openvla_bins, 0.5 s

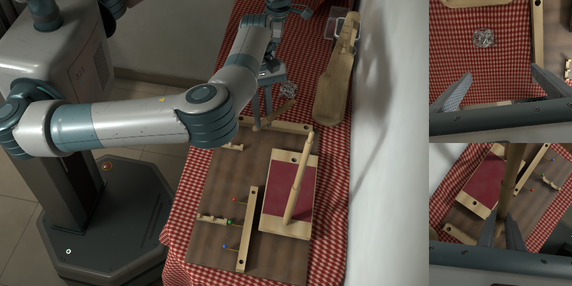R 132 -57 1176, 13 83 54, -97 22 -12, 18. L 176 -262 1359, 0 59 80, -21 79 -58, 128. Base. Camera 1113, 0 -59 -80

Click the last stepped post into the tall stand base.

154 126 127 85 108 74 0 128 128 128 128 128 128 255 128 128 128
